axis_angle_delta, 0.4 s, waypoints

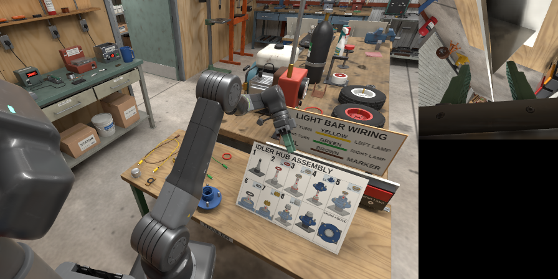R 502 -372 279, -59 -39 -71, 81 -31 -50, 46. Base. Camera -212 -215 852, 77 19 -61, 21 -98 -4

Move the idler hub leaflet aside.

position: -2.0 0.8 -3.4; rotation: 0.23 0.27 -0.94 0.2
base: 0.0 0.0 0.0
